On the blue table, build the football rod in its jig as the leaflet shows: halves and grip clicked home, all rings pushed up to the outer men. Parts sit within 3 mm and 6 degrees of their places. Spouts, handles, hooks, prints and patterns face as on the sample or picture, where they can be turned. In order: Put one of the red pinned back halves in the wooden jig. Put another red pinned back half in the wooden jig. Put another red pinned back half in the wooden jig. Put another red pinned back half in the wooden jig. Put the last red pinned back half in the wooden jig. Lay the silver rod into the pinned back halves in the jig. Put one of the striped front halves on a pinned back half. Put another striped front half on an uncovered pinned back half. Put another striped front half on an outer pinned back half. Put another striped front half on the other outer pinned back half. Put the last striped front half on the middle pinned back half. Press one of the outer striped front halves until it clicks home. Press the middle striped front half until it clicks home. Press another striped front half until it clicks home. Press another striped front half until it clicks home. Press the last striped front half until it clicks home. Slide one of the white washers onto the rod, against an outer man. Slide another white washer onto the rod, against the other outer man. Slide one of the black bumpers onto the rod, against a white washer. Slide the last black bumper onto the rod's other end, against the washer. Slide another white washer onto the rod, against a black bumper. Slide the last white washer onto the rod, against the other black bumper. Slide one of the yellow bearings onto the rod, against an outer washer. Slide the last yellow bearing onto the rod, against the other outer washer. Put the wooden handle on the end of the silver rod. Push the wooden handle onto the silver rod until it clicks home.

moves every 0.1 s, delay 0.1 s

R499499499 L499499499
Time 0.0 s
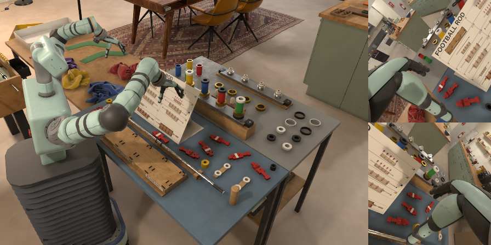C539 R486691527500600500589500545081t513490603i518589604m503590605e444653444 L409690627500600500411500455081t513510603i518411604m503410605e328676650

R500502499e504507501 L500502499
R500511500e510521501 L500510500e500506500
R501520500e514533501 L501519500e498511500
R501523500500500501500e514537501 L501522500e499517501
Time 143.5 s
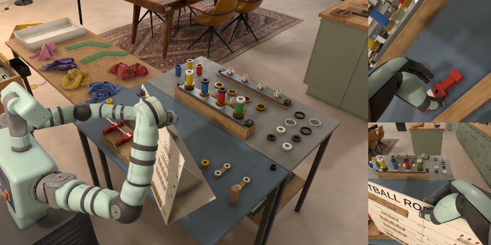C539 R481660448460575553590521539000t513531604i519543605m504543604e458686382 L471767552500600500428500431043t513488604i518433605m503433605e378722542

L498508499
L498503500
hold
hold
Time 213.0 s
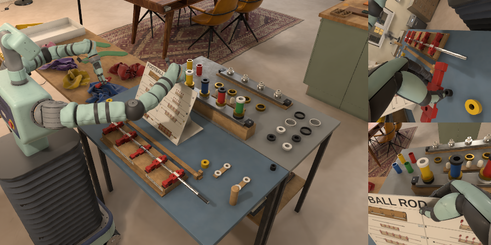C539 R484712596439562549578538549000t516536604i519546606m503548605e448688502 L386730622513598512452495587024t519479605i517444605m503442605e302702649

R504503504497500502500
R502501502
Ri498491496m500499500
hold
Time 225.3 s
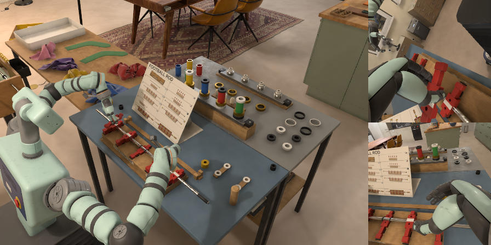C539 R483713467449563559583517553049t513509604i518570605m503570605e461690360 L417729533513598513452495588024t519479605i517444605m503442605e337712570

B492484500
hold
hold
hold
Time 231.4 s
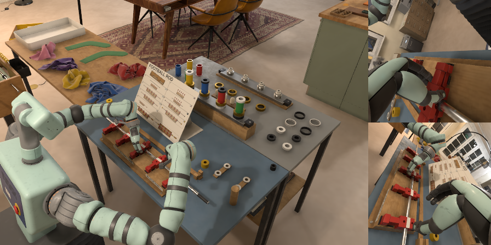C539 R488725464496599513469486594049t513509604i518570605m503570605e482717375 L447758516518598506476499597024t520479605i517443605m503442605e367732551

hold
hold
L499499500
L499496500
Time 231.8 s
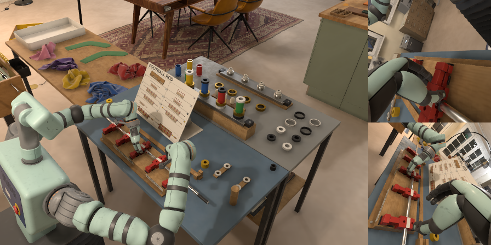C539 R488725464496599513469486594049t513509604i518570605m503570605e482718375 L447758516518598506476498597024t520479604i517443605m503442605e367732550

L499494501
L499493500
hold
L498497500
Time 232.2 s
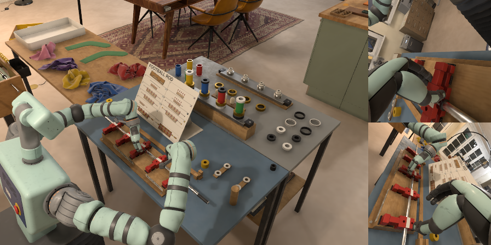C539 R488725464496599513469486594049t513509604i518570605m503570605e482718375 L447756516518598506476499597024t520479605i517444605m503442605e368731551

hold
hold
L498499500499501501500
L498500500499502501500
L499501499
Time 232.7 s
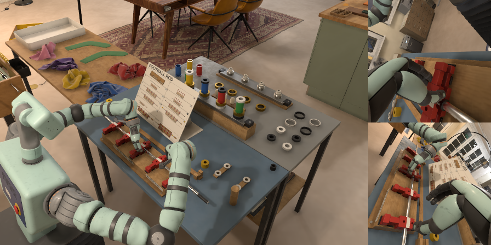C539 R488725464496599513469486594049t513509604i518570605m503570605e482717375 L447756516518598505477499597024t520479605i517444605m503442605e368731551

L499501499
L498501500
L498502500
L498502500
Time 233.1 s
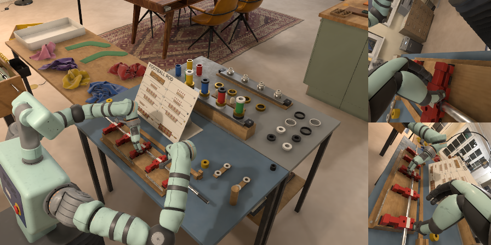C539 R488725464496599513469486594049t513509604i518570605m503570605e482717375 L447757516517598505478499597024t520479605i517444605m503442605e368731550

L498502500
hold
L499499500
hold
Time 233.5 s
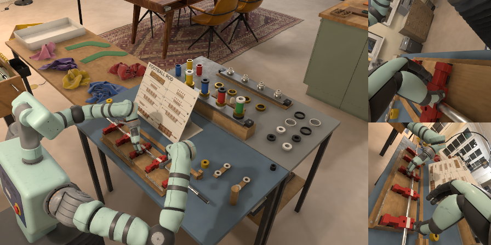C539 R488725464496599513469486594049t513509604i518570605m503570605e482717375 L447758516517598505478499597024t520479605i517444605m503442605e368732550

hold
Lt500492498i500505499m500503499
Lt500497500i500502500m500501500
Lt500501500i500499500m500499500
Lt500501500i500499500m500499500
Lt500502500i500498500m500498500
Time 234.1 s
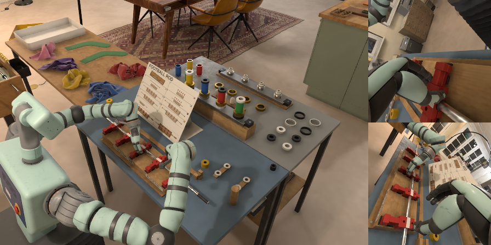C539 R488725464496599513469486594049t513509604i518570605m503570605e482717375 L447758516517598505478499597026t520480605i517443606m503441605e368732550

Lt500502500i500497500m500497500
Lt499505500i500493500m500494500
Lt496507500i500492500m500493500
Lt495506500i501494500
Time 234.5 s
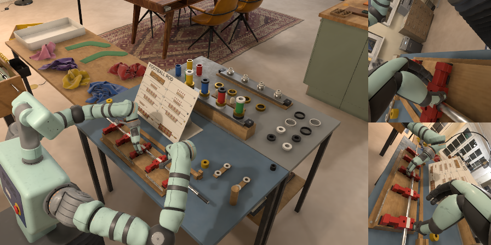C539 R488725464496599513469486594049t513509604i518570605m503570605e482717375 L447758516517598505478499597032t520483605i517439606m503438606e368732550

Lt495504500
Lt496502500
hold
Lt497501500
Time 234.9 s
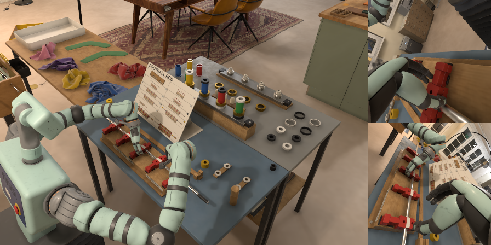C539 R488725464496599513469486594049t513509604i518570605m503570605e482717375 L447758516517598505478499597043t515488605i518433606m503432606e368732550

Lt497501500
Lt496501500
Lt496501499
Lt496501499
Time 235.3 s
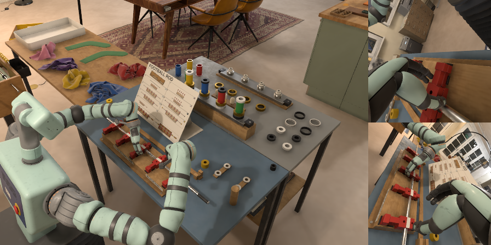C539 R488725464496599513469486594049t513509604i518570605m503570605e482717375 L447758516517598505478499597043t514488605i518433606m503432606e368732550

hold
hold
hold
R500504502500496500500 L499497501498497501500
R501512505500493500500 L500495502497494501500
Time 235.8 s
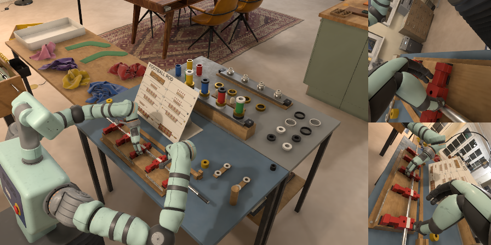C539 R488725464496599513469486594049t513509604i518570605m503570605e482717375 L447758516517598505478499597043t512488604i518433606m503432606e368732550

R503519509500490500500 L502494503496491501500t501500501
R504525511500487500500 L502492504495488502500
R504528513500485500500 L502491505494486502500
R504529513500485499500 L502491505494486502500t501500500
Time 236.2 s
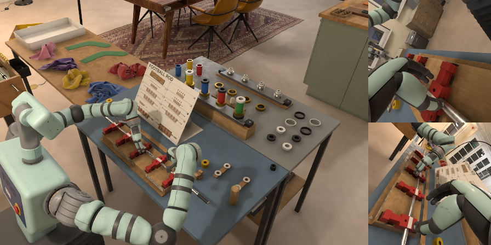C539 R490733468493599512455486588049t513509604i518570605m503570605e483724381 L448756517514599501465504593044t511489605i518433606m503432606e367731551

R504528512500485499500 L502491505494486502500
R504525511500486500500 L502490505494485502500
R503519509500490499500 L502491504494486502500
R501512506500494499500 L502492504495488502500
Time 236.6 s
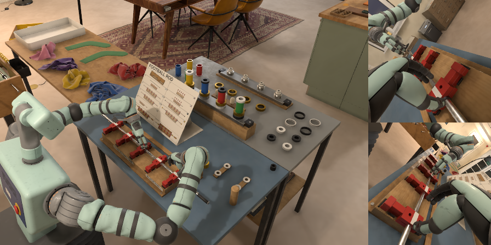C539 R492746473490599511436486576049t513509604i518570605m503570605e484731391 L449753519511599495445511583044t512489605i518433606m503432606e364730553

R500505502500497499500 L501493503496491501500
R498500500 L500495501497494501500
R498498499500500500500 L499497501
L498498501500499500500
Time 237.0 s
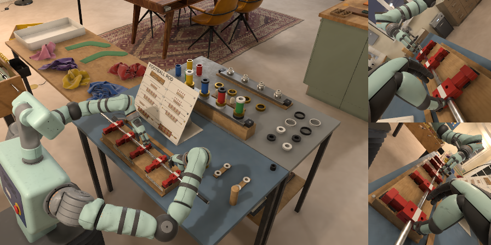C539 R493750475491599510432486572049t513509604i518570605m503570605e484733394 L451751520510599490433514573044t512489605i518433606m503432606e363729553

hold
hold
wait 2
Lt504498500i500496500
Lt526485498i501482498m500491501
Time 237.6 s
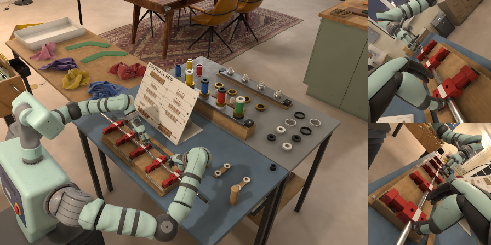C539 R493750475490599510432486572049t513509604i518570605m503570605e484733394 L450750520510599490432514572044t512489605i518433606m503432606e363729554

Lt543466488i503465491m500471500
Lt542449473i504458482m501453491
Lt518441463i503469483m501451481
Lt491450465i502482487m501467480
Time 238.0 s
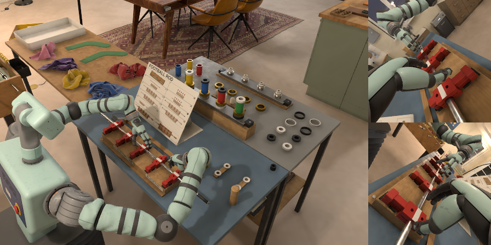C539 R493750475490599510432486572049t513509604i518570605m503570605e484733394 L450750520510599490432514572044t560452589i521395595m503396603e363729554

Lt484471480i501492493
Lt489489493i499499500m500496496
Lt498504503i495518514m499517512
Lt497517510i492546522m499557517
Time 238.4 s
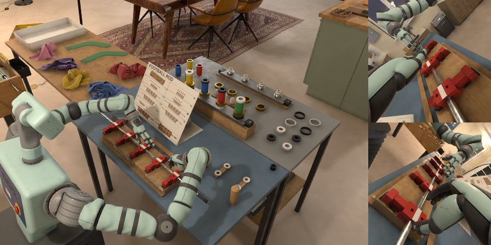C539 R493750475490599510432486572049t513509604i518570605m503570605e484733394 L450750520510599490432514572023t548414563i521384587m504373588e363729554

Lt488530510i494566517m501584491
Lt477538503i497558506m502569466
Lt475534498m503536459
Lt482521495
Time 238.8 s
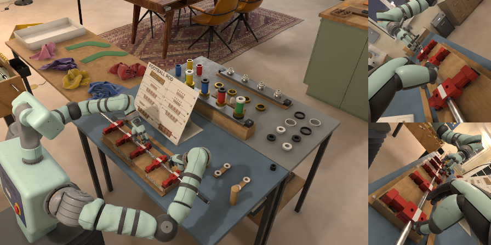C539 R493750475490599510432486572049t513509604i518570605m503570605e484733394 L450750520510599490432514572000t533445573i514450607m504459578e363729554

Lt490511496i501506498
Lt496503496i501504499
Rt504502501i500503500 Lt498502498i501503499
Rt525516499i501514499m500510501 Li500501500
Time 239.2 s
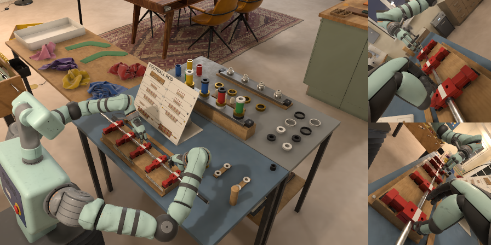C539 R493750475490599510432486572049t514509604i518570605m503570605e484733394 L450750520510599490432514572000t519461568i515460605m505463563e363729554

Rt542536489i502532492m500531499
Rt541553473i504539483m501548489
Rt518560462i503531482m501543484
Rt495549466i502518487
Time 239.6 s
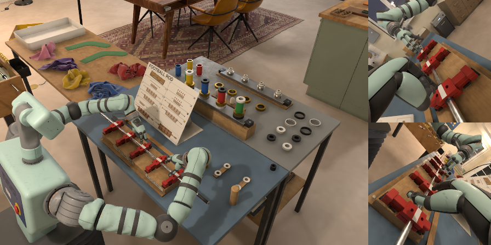C539 R493750475490599510432486572046t559548590i520604595m503608602e484733394 L450750520510599490432514572000t518462568i514460605m505463563e363729554

Ri501510492m500510491
Rt490511493i500502499m500503497
Rt496496504i495482514m499484510
Rt494482510i492454523m499444514
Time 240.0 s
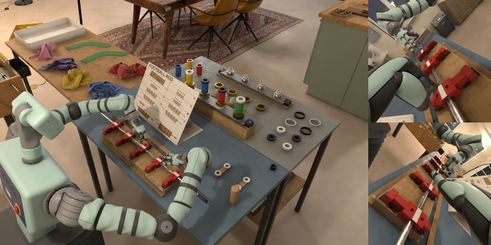C539 R493750475490599510432486572020t550585564i521614589m504621593e484733394 L450750520510599490432514572000t518462568i514460605m505463563e363729554

Rt486470511i493434518m501418488
Rt475462502i497442506m502432464
Rt476468495i500466499m503466462
Rt483479496
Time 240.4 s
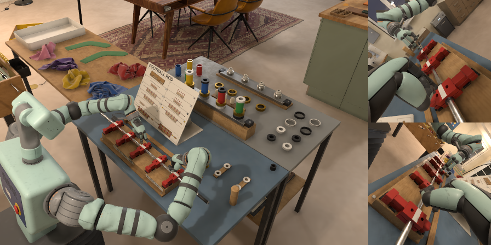C539 R493750475490599510432486572000t532554573i513550607m505540577e484733394 L450750520510599490432514572000t518462568i514460605m505463563e363729554

Rt492490496i500496499m500498494
Rt496497498m500499495
R499503500t499499499m500500496 L499503499
R500512501t499499499i500497499 L499511498500499500500
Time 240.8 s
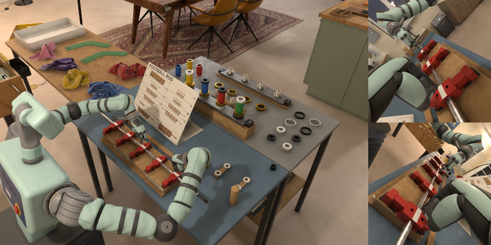C539 R493750475490599510432486572000t520539569i514542605m505536564e484733394 L450751520510599490432514572000t518462568i514460605m505463563e363729554

R500515501t499499499 L499514498
R499512501t499499499 L499511499
R498508500t498499499 L499508500
R498508499 L499508500
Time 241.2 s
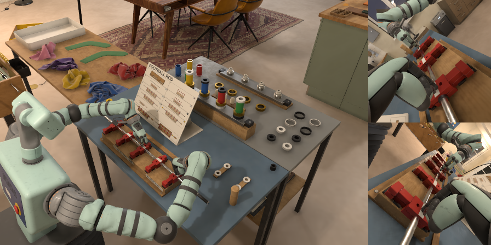C539 R493756475490599510432486572000t519538568i515539604m505537562e483736394 L451756520510599490432514572000t518462568i515460605m505463563e362733553

R499511500t499500500i500501500 L499511500
R501514500 L499514500
R501515500i500503501 L500515500
R502515499 L500515500
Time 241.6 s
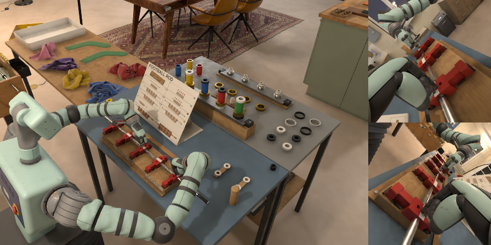C539 R492756476490599511432485572000t518537567i515536603m505537562e483737395 L450756520511599489432515572000t518462568i514460605m505463563e362733553

R502513498i499504502 L501513500i500499500
R502509498i499505502 L501510500
R502505498 L501505499
R502499499i499507502 L500499500
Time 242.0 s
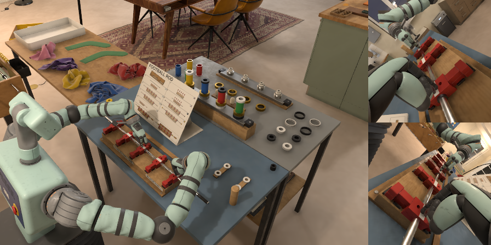C539 R492756475490599510432486572000t518537567i515536603m505537562e483737395 L450756520511599489432515572000t518463568i515461604m505463563e363734552

R500493500i499509503 L499493500
R499486500 L499486500
R497484499i499503501 L498485499i500498501
Ri500498499 L496491498
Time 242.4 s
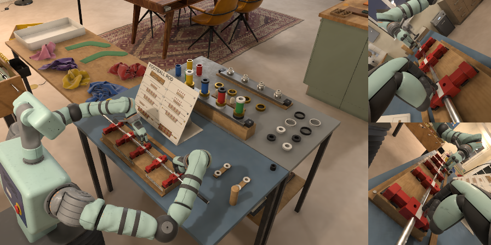C539 R493753476490599510432486572000t518537567i514544606m505537562e483735395 L451753520509599490432514572000t518463568i515461604m505463563e363732553

Ri500496499
Li499500500
Li500501500
hold
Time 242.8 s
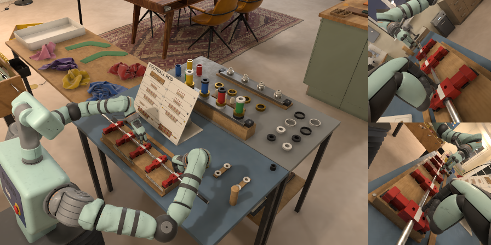C539 R493752475490599510432486572000t518537567i514541605m505537562e484734394 L450752520510599490432514572000t518462568i514459605m505463563e363730553

hold
R499499500
hold
L499499500
hold
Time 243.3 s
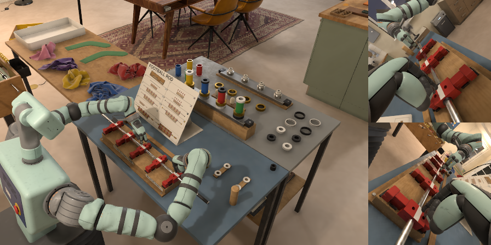C539 R493752475490599510432486572000t518537567i514541605m505537562e484734395 L451752520510599490432514572000t518462568i515460604m505463563e363730553

hold
R490498509 L490498509
R480498519 L480498519
R470497529 L471498529
R465497534500501499500e497509528 L465498535
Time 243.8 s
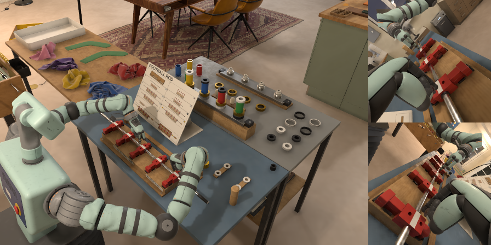C539 R489752479490599510432486572000t518537567i514541605m505537562e484735397 L447752524510599490432514572000t518462568i515460605m505463563e358730555

R465496535 L465498535500501500500
R468498531 L469499531
R478504520 L479505521
R489511510 L489510511
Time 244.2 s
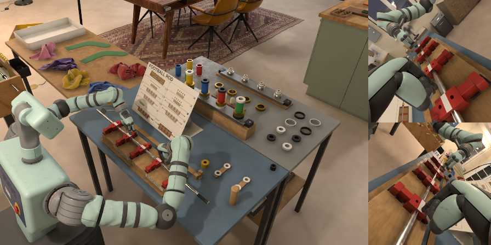C539 R475752494491599510432487573000t518537567i514541605m505537562e482737409 L433752539510599490432514572000t518462568i515460605m505463563e344730560

R496512503 L496511503
R499509499 L499509500
R499507498 L499508499500500500500
R499510499 L499510499
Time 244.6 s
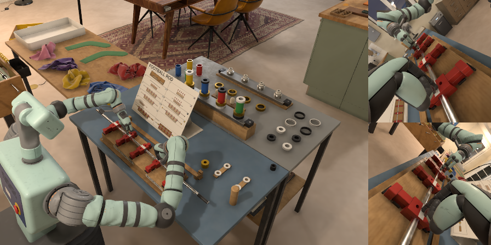C539 R472756497491599510432486572000t518537567i514540605m505537562e481740411 L430756542510599490432514572000t518462568i515460604m505463563e341732560

R500513499 L500513500
R501515499 L500514500i499498501
R501516499 L500515501
R501515500
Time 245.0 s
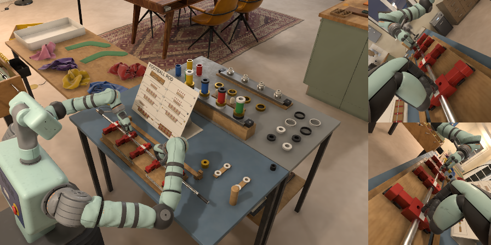C539 R472756497491599512433485572000t518537567i515539604m505537562e481741411 L430756542511599490432515572000t518462568i515462604m505463563e341733559

R501512500 L501511500
R502508499 L501507500i499497501
R502503499i500502501 L501502500
R501497499i500502501 L500497500i499496501
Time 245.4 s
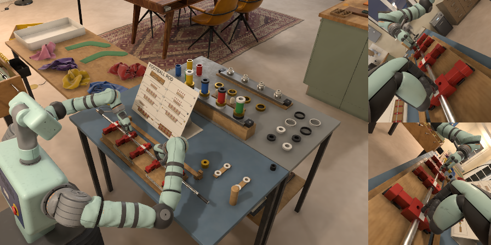C539 R472756497490599511433485572000t518537567i515539604m505537562e481741411 L430756542511599489432515572000t518463568i515461604m505463563e342733559

R501491499 L500490500
R500485499 L500485499
R498487498 L498488497i500498501
Ri500499500 Li500499501
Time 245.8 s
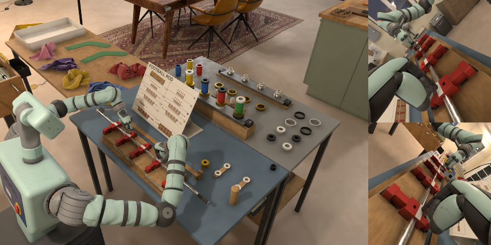C539 R473754498491599510433486573000t518537567i515541605m505537562e482738411 L430754542510599490432514572000t518463568i514460604m505463563e342731560

L499497499
L500499500i500501500
hold
hold
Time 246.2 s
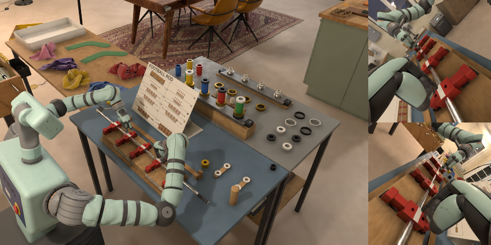C539 R472752497491599510432487573000t518537567i515540604m505537562e482738411 L430752542510599490432514572000t518463568i515460605m505463563e342730560

R499499498
L500499499
hold
hold
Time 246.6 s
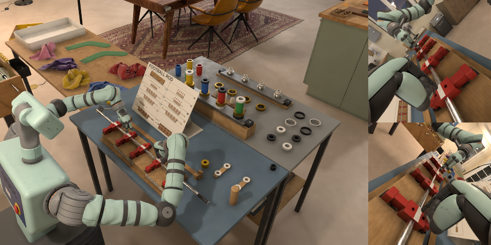C539 R472752497491599510432487572000t518537567i515539604m505537562e482738411 L430752542510599490432514572000t518462568i515460605m505463563e342730560

hold
L490499508
L480498519
R499499499 L471498528
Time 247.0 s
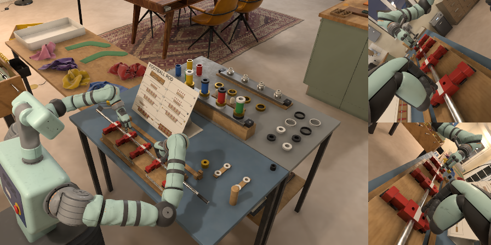C539 R472752497491599510432486572000t518537567i515539604m505537562e482738411 L428752545510599490432514572000t518462568i515460605m505463563e340730560

L466498533
L466497534
L469499530
L479505520
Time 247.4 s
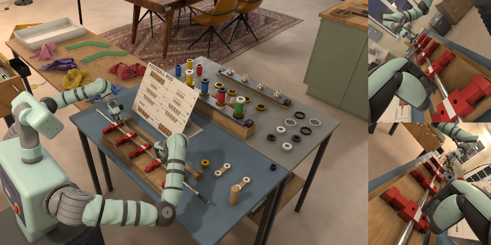C539 R472752497491599510432487573000t518537567i515539604m505537562e482738411 L414752559510599490432515572000t518462568i515460605m505463563e329728561

L489510510
L496511504
L499510500
L499508498
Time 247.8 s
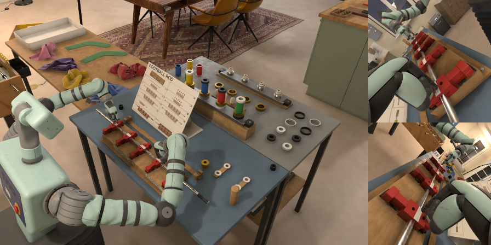C539 R472752497491599510432487573000t518537567i515539604m505537562e482738411 L409756564510599489432515572000t518462568i515460604m505463563e325729561

L499510499
L499513500
L499516500i500497501
L498516500
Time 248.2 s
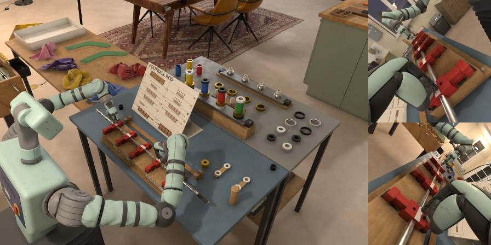C539 R472752496491599510432486572000t518537567i515539604m505537562e482738411 L410756563511599490432515572000t518462568i515462604m505463563e325730561

hold
L497512500
L497508500
R499498502 L498503500i499496501
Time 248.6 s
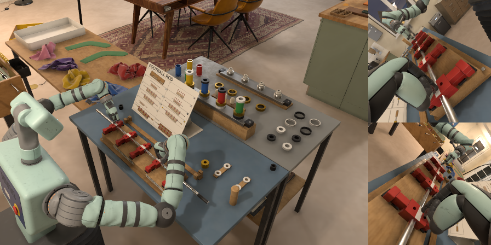C539 R473753496491599510432486572000t518537567i515539604m505537562e482738411 L410756563511599490432515572000t518462568i515462604m505463563e325730561

L498498500i499496501
L498491499i499497501
L499486498i499497501
L499489498i500502500
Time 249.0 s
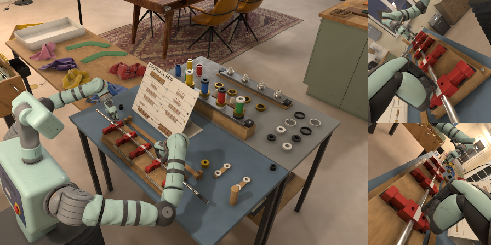C539 R472753497491599510432487572000t518537567i515539604m505537562e482738411 L409754564510599490432514572000t518462568i514458605m505463563e325729561

Li500502500
hold
L500498499
R499498499 L500497499
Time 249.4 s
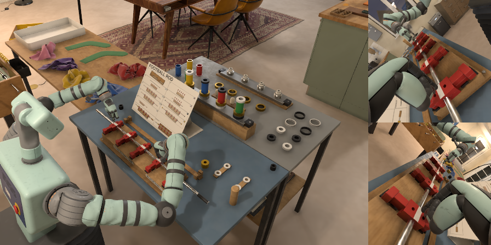C539 R472752497491599510432487573000t518537567i515539604m505537562e482738411 L409752564510599490432514572000t518462568i515460604m505463563e325727561

R499490499 L500489499
R500481499 L499481499
R500479499 L499479499
R499481499 L499482499
